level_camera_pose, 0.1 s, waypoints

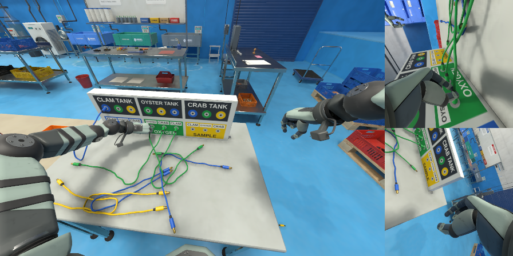R 322 293 307, 19 98 6, -32 0 95, 10, tips 13 23 105, 13 56 105, 5 37 63, -8 34 55. L -238 491 533, 14 68 72, -99 10 10, 0, tips 14 -30 104, 14 -45 106, 5 -38 53, -8 -36 47. Base. Head 7 41. Camera 1370, 0 66 75, 100 0 0
R580573327519598506468500595010t500500500i500500500m500500500r500500500 L441623383514568572401510510000t500500500i500500500m500500500r500500500 B500500500 E500500

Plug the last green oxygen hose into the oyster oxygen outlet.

R580574327519598506468501595010i500499501 L440622387514568572401510509000t504465479i508537474r500499499
